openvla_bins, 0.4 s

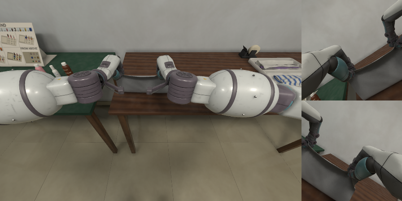R 49 -138 589, -8 8 99, -8 -99 7, 0, tips 22 49 154, 31 65 156, 6 61 155. L -155 -140 589, 6 7 100, -9 99 -7, 0, tips 20 -47 153, 30 -62 155, 6 -60 154. Base. Head 0 49. Camera 1320, 0 -66 -75

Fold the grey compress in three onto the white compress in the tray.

129 87 126 121 130 127 0 128 131 126 128 126 127 128 127 127 128 87 126 123 128 128 0 127 130 129 128 127 129 128 128 128 128 128 128 128 128
